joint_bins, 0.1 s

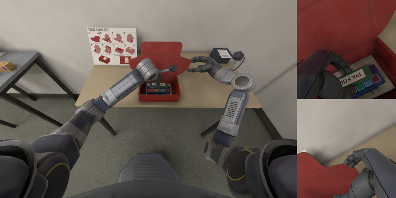R joints 40 29 -16 102 59 -70 41, 569 -232 966, 38 86 -34, 91 -41 0, 69, tips 15 5 125, 24 89 126, 6 89 126, -10 40 66, -21 39 59. L joints 5 56 -58 87 24 -84 62, 545 -64 849, -1 -24 -97, -100 2 0, 28, tips 15 -25 124, 23 -68 126, 7 -68 125, -10 -43 56, -22 -42 51. Torso joints 469. Base. Head 0 55. Camera 105 -1 1319, 57 0 -82, 0 -100 0

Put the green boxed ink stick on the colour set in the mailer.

128 128 128 128 128 128 128 184 128 128 128 128 128 128 128 128 128 128 128 128 128 128 128 129 124 126 126 125 133 128 35 128 128 128 128 128 128 128 128 128 128 128 128 128 128 128 128 128 128 128 128 128
